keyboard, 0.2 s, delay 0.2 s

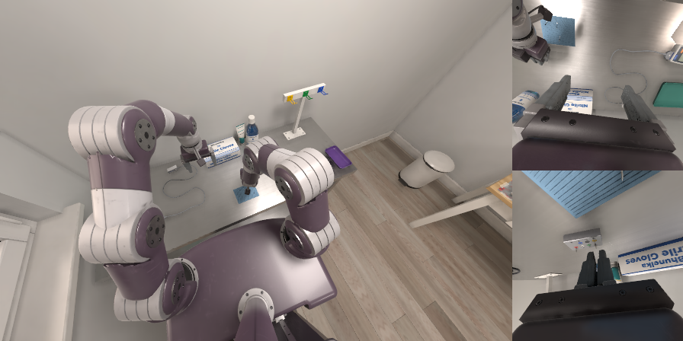R -35 812 508, -4 74 68, -100 0 -6, 8. L -227 605 402, 0 100 0, -94 0 -33, 94. Camera 857, 0 85 53, 100 0 0

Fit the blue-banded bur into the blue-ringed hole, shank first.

R> f5 w1
